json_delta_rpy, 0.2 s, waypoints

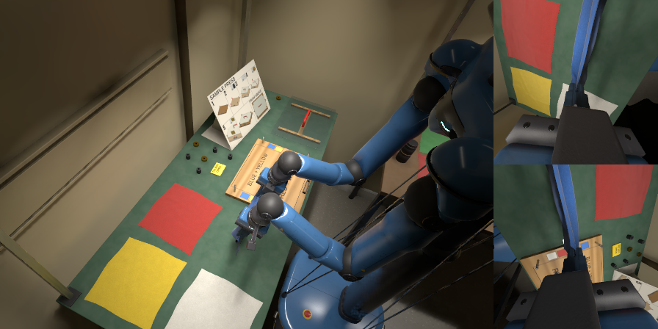R 475 62 169, 31 0 -95, 95 1 31, 3. L 473 241 168, 30 0 -95, -95 -1 -30, 3. Base. Camera 344 702 1069, 20 -63 -75, -91 -40 9

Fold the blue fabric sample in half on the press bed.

{"right": {"position": {"x": 16.8, "y": -30.7, "z": 17.7}, "rotation": {"roll": 0.0, "pitch": -5.0, "yaw": -0.5}, "grip": 0.06}, "left": {"position": {"x": 18.8, "y": -29.4, "z": 17.8}, "rotation": {"roll": 0.0, "pitch": -5.0, "yaw": -0.3}, "grip": 0.05}, "base": {"forward": -0.1, "left": 0.0, "turn_left": 0.0}}
